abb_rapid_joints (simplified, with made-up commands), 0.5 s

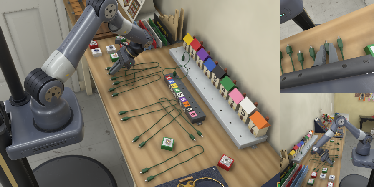R joints -26 60 73 20 89 20, 375 236 866, -71 4 -70, 5 100 0, 11. Torso joints 511. Base. Camera 117 -913 1848, 24 68 -70, 94 -33 0
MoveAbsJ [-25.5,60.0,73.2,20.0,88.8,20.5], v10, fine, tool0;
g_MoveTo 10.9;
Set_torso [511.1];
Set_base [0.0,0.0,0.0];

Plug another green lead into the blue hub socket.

MoveAbsJ [-25.1,51.1,75.6,17.8,89.6,21.8], v150, fine, tool0;
g_MoveTo 0.0;
Set_base [-0.1,0.0,0.0];
